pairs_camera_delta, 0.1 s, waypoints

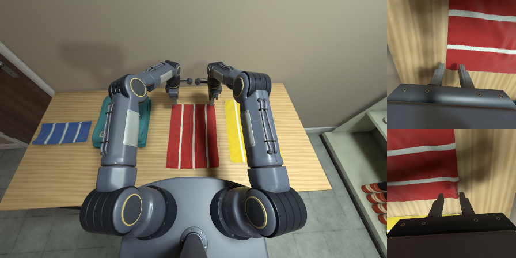R 107 -166 940, 0 51 86, 1 -86 51, 34. L -106 -171 942, 0 51 86, -1 86 -51, 32. Base. Head 0 60. Camera 1591, 0 -49 -87

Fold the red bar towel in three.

R: position x=+0 y=+14 z=+40 rotation rx=-0.9 ry=+0.0 rz=+0.0 | L: position x=+0 y=+14 z=+39 rotation rx=-0.8 ry=-0.1 rz=-0.1 | base forward=+0 left=+0 turn_left=+0.0 | head pan=+0.8 tilt=+0.0
